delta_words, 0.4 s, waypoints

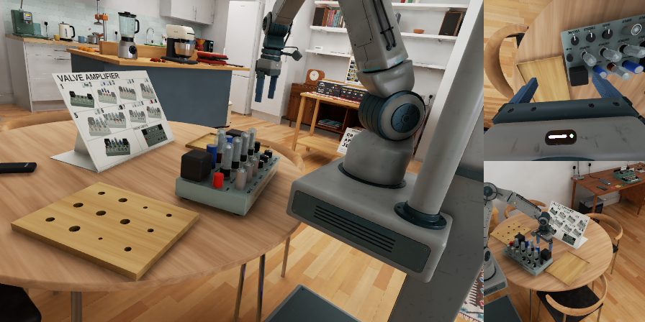R 98 142 1019, 0 100 1, -42 1 -91, 110. Base. Camera 1128, 5 35 93, 99 -13 0

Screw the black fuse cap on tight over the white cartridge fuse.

R right 20 up 38 away 78 tipnear 1 ccw 18 B500500500
